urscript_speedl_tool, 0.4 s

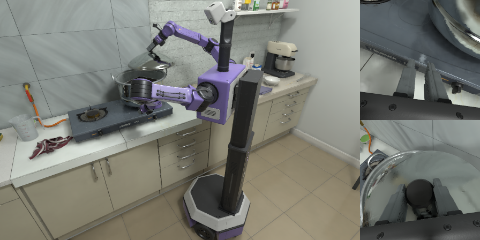R -221 299 1517, -73 65 20, 25 0 97, 45. L -270 641 1187, -54 60 58, 72 -3 70, 20. Base. Camera 779, -1 52 86, 100 1 0

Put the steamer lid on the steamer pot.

speedl(in_tool([0.053, -0.127, 0.137, 0.14, -0.01, -0.11]), a=5) # right
rq_move(160) # right
speedl(in_tool([0.000, 0.000, 0.000, 0.00, 0.00, 0.00]), a=5) # left
rq_move(201) # left
set_base([0.000, 0.000, 0.000])
